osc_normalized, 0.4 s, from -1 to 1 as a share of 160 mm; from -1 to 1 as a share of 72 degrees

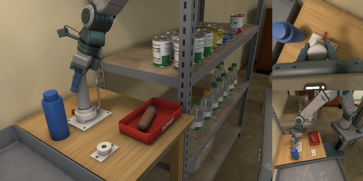R 702 89 134, 39 16 -91, 38 -93 0, 41. Base. Camera 207 571 418, 45 -78 -43, -88 -48 -6

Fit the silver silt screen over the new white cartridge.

[0.004, -0.002, -0.042, 0.000, 0.000, 0.000, 0.43, 0.000, 0.000, 0.000]
